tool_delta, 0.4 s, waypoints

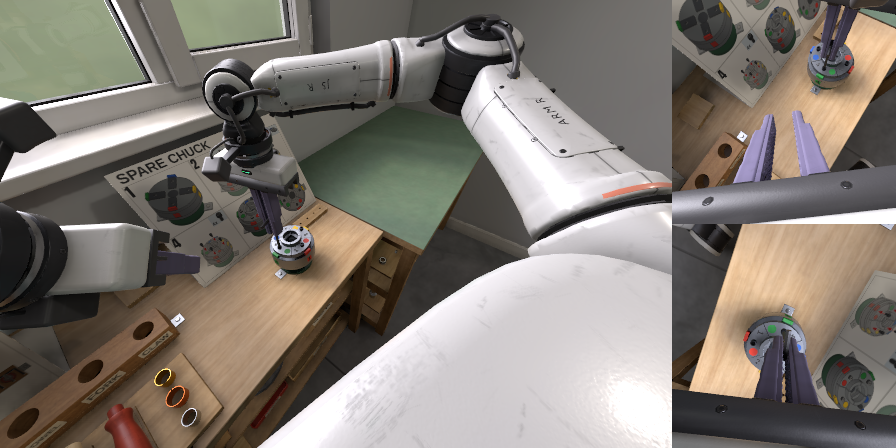R -131 344 329, 0 100 1, -93 0 36, 5. L -219 263 178, -4 84 55, 100 0 7, 23. Base. Camera 504, 0 71 70, 100 0 0

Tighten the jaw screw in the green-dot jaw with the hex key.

R501502500498500390495 L500500499 B500500500
